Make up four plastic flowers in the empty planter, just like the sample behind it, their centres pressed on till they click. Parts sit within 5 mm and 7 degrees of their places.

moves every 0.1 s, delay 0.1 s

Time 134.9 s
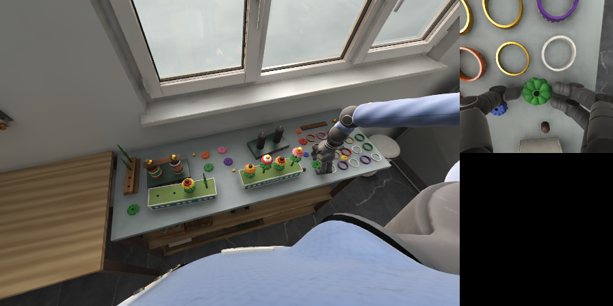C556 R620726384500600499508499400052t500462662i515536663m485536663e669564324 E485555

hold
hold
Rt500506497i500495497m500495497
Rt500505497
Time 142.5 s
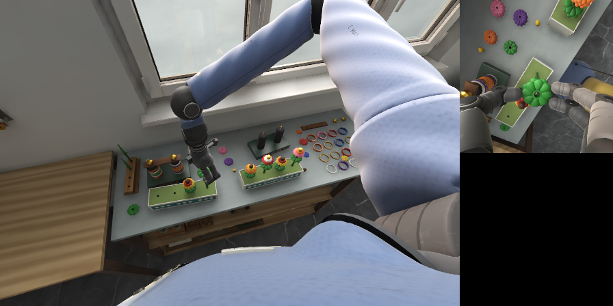C556 R472676347500600500563500422046t500465658i515534660m485534660e559543389 E485555

R499504498
R500506499
R500507499
R499508499
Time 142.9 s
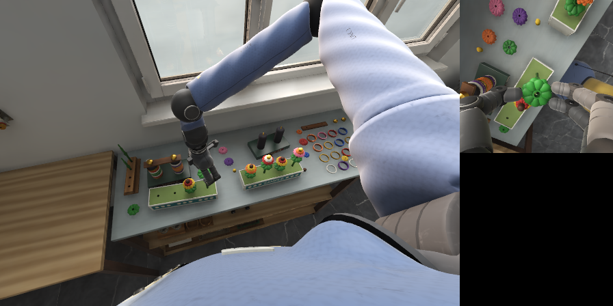C556 R472679347500600500563500422046t500465658i515534660m485534660e559546389 E485555

R499509499
R499508499
R499507498t500501501i500497499e500504500
R499505498
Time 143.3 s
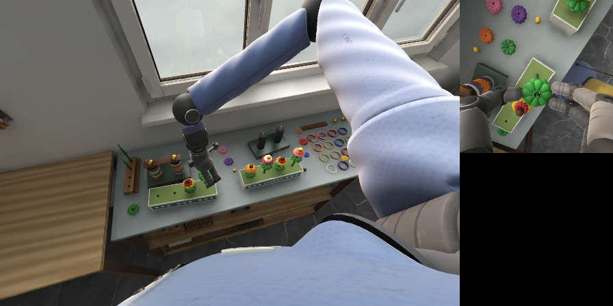C556 R472682347500600500563500422046t500465658i515534660m485534660e558548389 E485555

R499503498
R499503499
R500503499
hold
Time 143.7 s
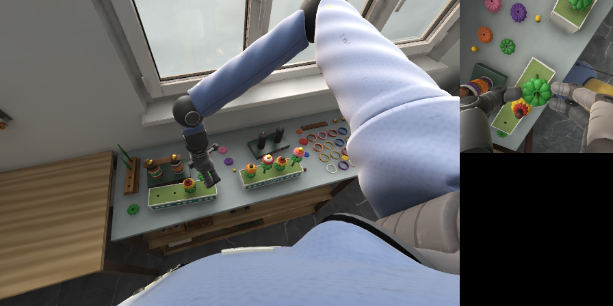C556 R472684347500600500563500422047t500464659i515534660m485533660e558549389 E485555

hold
hold
hold
hold
